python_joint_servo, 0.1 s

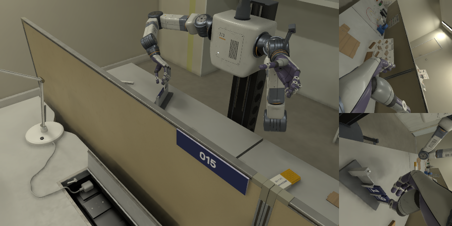R joints 58 79 -65 127 113 -53 -99, 406 -206 876, 50 25 -83, -53 85 -6, 15, tips 16 32 123, 22 63 124, 4 62 124, -12 66 122, -28 68 109. L joints 40 29 17 137 -6 -104 112, 487 464 1197, 100 6 2, 5 -96 26, 96, tips 15 12 123, 21 -106 124, 4 -106 125, -13 -107 122, -28 -104 102. Torso joints 602. Base. Camera 1296 855 1626, -55 -61 -57, -75 66 1
right.servo_j([1.011, 1.385, -1.140, 2.224, 1.979, -0.932, -1.722])
right.gripper.move(0.015)
right.move_thumb(0.016, 0.032, 0.123)
right.move_index(0.022, 0.063, 0.124)
right.move_middle(0.004, 0.062, 0.124)
right.move_ring(-0.012, 0.066, 0.122)
right.move_little(-0.028, 0.068, 0.109)
left.servo_j([0.705, 0.511, 0.292, 2.390, -0.103, -1.814, 1.960])
left.gripper.move(0.096)
left.move_thumb(0.015, 0.012, 0.123)
left.move_index(0.021, -0.106, 0.124)
left.move_middle(0.004, -0.106, 0.125)
left.move_ring(-0.013, -0.107, 0.122)
left.move_little(-0.028, -0.104, 0.102)
torso.move(0.602)
base.move(0.000, 0.000, 0.000)

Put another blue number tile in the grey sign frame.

right.servo_j([1.015, 1.407, -1.138, 2.241, 1.874, -0.844, -1.530])
right.gripper.move(0.019)
right.move_thumb(0.015, 0.030, 0.124)
right.move_index(0.021, 0.064, 0.125)
right.move_middle(0.004, 0.063, 0.125)
right.move_little(-0.027, 0.068, 0.109)
